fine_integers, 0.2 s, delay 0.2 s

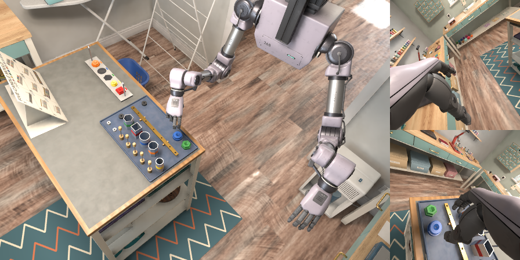R 494 -232 145, 0 0 -100, 84 55 0, 57, tips 15 11 124, 24 83 125, 5 83 125, -11 40 66, -27 38 59. L 593 426 293, 0 0 -100, -100 0 0, 96, tips 15 12 123, 26 -105 124, 5 -106 125, -16 -106 122, -40 -102 103. Base. Camera 1174 277 1292, -49 -29 -82, -61 78 9
49402,-23192,14453,14910,27642,11,5676,1486,1101,12429,2374,8273,12537,500,8280,12500,-1131,4019,6597,-2704,3758,5913,59279,42565,29306,-22207,22197,11,9600,1501,1198,12309,2592,-10543,12444,500,-10619,12530,-1612,-10633,12168,-3972,-10202,10318,0,0,0

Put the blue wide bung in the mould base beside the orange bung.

49432,-22427,7298,14547,27835,11,5704,1493,1078,12428,2400,8287,12539,500,8294,12503,-1138,4017,6607,-2717,3781,5892,59227,42515,29252,-22216,22212,1,9600,1500,1196,12309,2592,-10541,12444,500,-10617,12531,-1612,-10633,12168,-3972,-10201,10319,-6,2,-2
